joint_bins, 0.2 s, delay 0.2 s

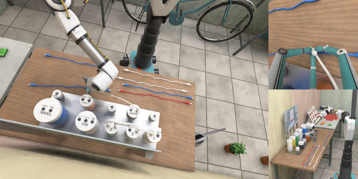R joints 91 63 -122 105 81 -88 2, 410 -494 31, -36 -33 -87, 64 59 -49, 9, tips 0 -10 198, 10 5 199, -11 6 199. Torso joints 368. Base. Camera 808 -358 909, -36 17 -92, 13 98 13

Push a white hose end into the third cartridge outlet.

128 128 128 128 128 128 128 11 128 128 128 128 128 128 128 128 128 128 128 128 128
